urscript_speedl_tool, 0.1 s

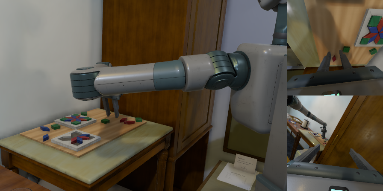R 615 205 1444, -100 7 4, 1 -37 93, 128. L -128 432 1314, 15 91 38, -94 0 35, 37. Base. Camera 509, 2 24 97, 100 -6 0

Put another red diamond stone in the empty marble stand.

speedl(in_tool([0.000, 0.000, 0.000, 0.00, 0.00, 0.00]), a=5) # right
rq_move(0) # right
speedl(in_tool([-0.172, -0.042, 0.111, -0.04, -0.01, -0.15]), a=5) # left
rq_move(182) # left
set_base([0.000, 0.000, 0.00])
